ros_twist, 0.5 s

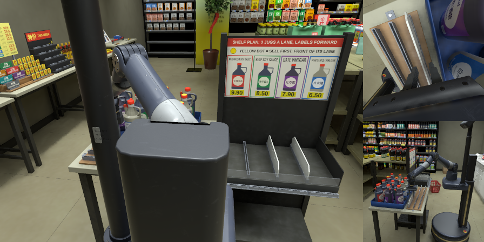R 509 421 84, 0 -1 -100, 100 -2 0, 30. Base. Camera -423 -52 642, 89 15 -44, 16 -99 -2

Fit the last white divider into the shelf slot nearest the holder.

twist: {linear: {x: 0.001, y: 0.000, z: -0.030}, angular: {x: 0.01, y: -0.01, z: 0.02}}
gripper: {position: 0.030}
cmd_vel: {linear: {x: 0.000, y: 0.000}, angular: {z: 0.000}}
